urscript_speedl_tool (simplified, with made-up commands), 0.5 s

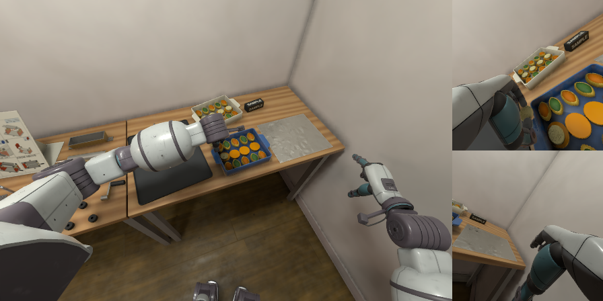R 480 582 316, 10 83 55, 14 -56 82, 86, tips 21 -14 152, 22 130 153, 9 54 93. L -61 635 511, 0 100 0, 37 0 -93, 17, tips 24 -32 133, 26 -83 135, 9 -55 82. Base. Head 9 53. Camera 1518, 0 80 60, 100 0 0

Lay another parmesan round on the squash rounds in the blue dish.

right: speedl(in_tool([0.000, 0.000, 0.000, 0.00, 0.00, 0.00]), a=5)
right: rq_move(71)
right: set_thumb([0.000, 0.000, 0.000])
right: set_index([0.000, 0.000, 0.000])
right: set_middle([0.000, 0.000, 0.000])
left: speedl(in_tool([0.150, 0.089, 0.031, 0.00, 0.00, 0.00]), a=5)
left: rq_move(252)
left: set_thumb([0.000, 0.000, 0.000])
left: set_index([0.000, 0.000, 0.000])
left: set_middle([0.000, 0.000, 0.000])
set_base([0.000, 0.000, 0.000])
set_head([0.00, 0.00])
